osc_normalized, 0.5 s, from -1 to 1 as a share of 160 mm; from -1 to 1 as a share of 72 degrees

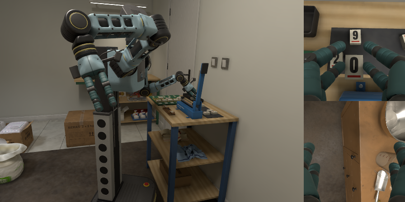R 164 -655 320, 40 -13 -91, 38 -88 30, 112, tips 19 -66 131, 19 66 131, -19 66 131, -19 -66 131. L 473 438 105, 60 31 -74, 44 -90 -2, 25, tips 19 20 131, 19 -20 131, -19 -22 132, -19 22 132. Base. Camera 369 -1118 468, -16 95 -27, 99 17 2

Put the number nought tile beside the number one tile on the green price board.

[0.000, 0.000, 0.000, 0.000, 0.000, 0.000, -1.00, 0.000, 0.000, 0.000, 0.000, 0.000, 0.000, 0.000, 0.000, 0.000, 0.000, 0.000, 0.000, -0.546, 0.421, 0.008, 0.021, -0.006, -0.006, 0.55, 0.000, 0.000, 0.000, 0.000, 0.000, 0.000, 0.000, 0.014, -0.007, 0.000, 0.000, 0.000, 0.000, 0.000, 0.000]
